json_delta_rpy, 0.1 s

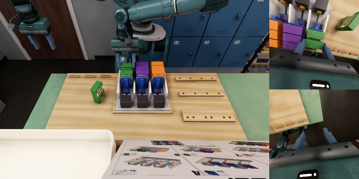R 401 -363 1043, -1 -1 -100, 18 -98 1, 62. L 382 5 978, 26 6 -97, 20 -98 0, 55. Base. Camera 903 164 1447, -63 -15 -76, -21 98 -1

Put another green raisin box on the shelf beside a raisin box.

{"left": {"position": {"x": 0.1, "y": 0.5, "z": -4.0}, "rotation": {"roll": -0.2, "pitch": 0.1, "yaw": 0.0}, "grip": 0.45}}
